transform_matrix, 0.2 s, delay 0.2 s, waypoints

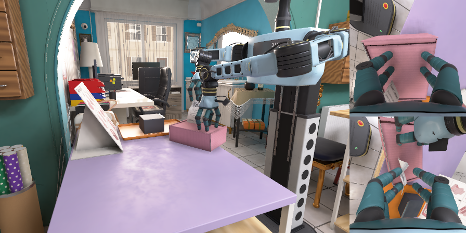R 409 -138 985, 34 30 -89, 84 33 43, 20, tips 19 -18 132, 19 18 131, -19 18 131, -19 -18 131. L 425 -18 889, 1 0 -100, 92 39 1, 56, tips 19 34 131, 19 -38 131, -19 -38 131, -19 36 131. Base. Camera 908 675 1130, -41 -88 -23, -90 43 -1
right matrix: -0.422 0.841 0.338 0.409 0.895 0.328 0.301 -0.138 0.142 0.429 -0.892 0.985; gripper: 0.020; thumb: 0.019 -0.018 0.132; index: 0.019 0.018 0.131; middle: -0.019 0.018 0.131; ring: -0.019 -0.018 0.131
left matrix: -0.393 0.919 0.010 0.425 0.919 0.393 0.003 -0.018 -0.001 0.010 -1.000 0.889; gripper: 0.056; thumb: 0.019 0.034 0.131; index: 0.019 -0.038 0.131; middle: -0.019 -0.038 0.131; ring: -0.019 0.036 0.131
base: 0.000 0.000 0.000

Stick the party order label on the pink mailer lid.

right matrix: -0.243 0.811 0.533 0.438 0.966 0.153 0.208 -0.090 0.087 0.565 -0.820 0.988; thumb: 0.018 -0.018 0.131
left matrix: -0.128 0.992 -0.001 0.478 0.992 0.128 -0.002 0.026 -0.002 -0.001 -1.000 0.885; gripper: 0.064; thumb: 0.019 0.042 0.131; ring: -0.019 0.041 0.131
